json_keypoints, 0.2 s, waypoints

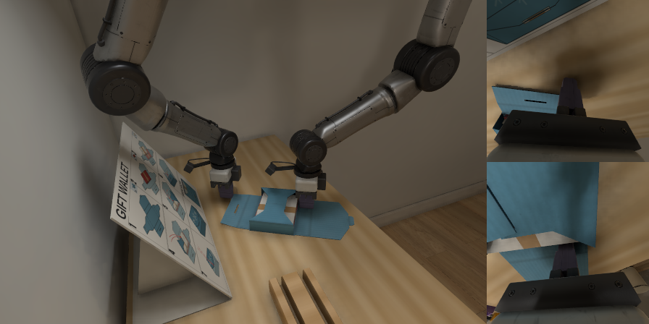R 133 51 13, 0 0 -100, 85 -53 0, 0. L 270 244 17, 2 2 -100, 84 -54 0, 0. Base. Camera -428 372 516, 84 -23 -49, -31 -95 -9
{"right": {"points": [133.0, 51.6, 133.2, 124.4, 56.4, 13.2, 141.3, 45.7, 13.2]}, "left": {"points": [268.2, 241.6, 136.9, 278.8, 238.6, 16.9, 262.0, 249.3, 16.8]}, "base": [0.0, 0.0, 0.000]}

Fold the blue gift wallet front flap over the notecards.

{"right": {"points": [132.3, 50.4, 125.3, 123.8, 55.7, 5.3, 141.0, 44.6, 5.3]}, "left": {"points": [259.7, 230.5, 175.7, 261.8, 214.9, 56.4, 245.0, 225.7, 56.3]}, "base": [-0.6, 0.0, 0.000]}
